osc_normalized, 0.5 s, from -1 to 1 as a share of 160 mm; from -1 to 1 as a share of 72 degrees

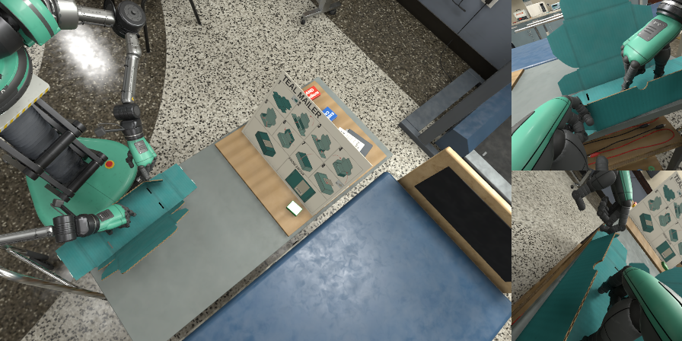R 511 -80 19, 16 -2 -99, 23 97 2, 53, tips 14 0 126, 11 92 127, 6 45 65, -10 42 58, -21 41 53. L 450 79 38, -3 -39 -92, -96 26 -7, 30, tips 16 -15 107, 16 -76 108, 6 -43 74, -10 -40 66, -22 -39 60. Base. Camera 912 -121 1141, -11 37 -92, 84 53 12

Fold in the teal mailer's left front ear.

[0.016, 0.006, 0.031, 0.000, 0.000, 0.000, -0.14, 0.002, -0.006, -0.001, 0.001, 0.008, -0.004, 0.000, -0.006, 0.005, 0.000, 0.000, 0.000, 0.000, 0.000, 0.000, -0.171, 0.236, -0.060, 0.009, -0.128, 0.034, 0.28, 0.000, 0.000, 0.000, -0.001, 0.010, -0.003, 0.000, 0.000, 0.000, 0.000, 0.000, 0.000, 0.000, 0.000, 0.000, 0.001, -0.002, -0.001]
